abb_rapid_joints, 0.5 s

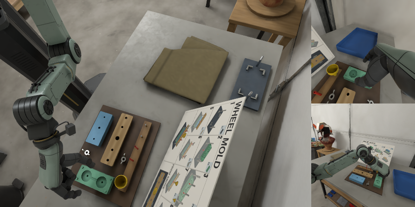R joints 110 19 103 -2 -79 39, -116 -611 102, 25 -33 -91, -79 -61 0, 44, tips 20 13 149, 19 99 150, 8 53 90, -14 49 80. Torso joints 612. Base. Camera 120 -783 714, 13 39 -91, 85 -52 -10
MoveAbsJ [110.4,18.8,103.3,-2.5,-78.7,39.5], vmax, fine, tool0;
g_MoveTo 44.3;
Set_thumb [19.8,12.5,148.7];
Set_index [19.1,99.2,149.7];
Set_middle [7.8,52.7,89.8];
Set_ring [-13.8,48.6,80.0];
Set_torso [611.9];
Set_base [0.0,0.0,0.0];

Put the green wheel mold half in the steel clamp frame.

MoveAbsJ [110.4,19.2,103.8,-2.5,-79.6,39.5], vmax, fine, tool0;
g_MoveTo 44.4;
Set_thumb [19.7,13.0,148.7];
Set_index [18.9,99.6,150.0];
Set_middle [7.8,53.0,89.3];
Set_ring [-13.8,48.7,80.0];
Set_torso [587.7];
Set_base [0.2,0.0,0.0];
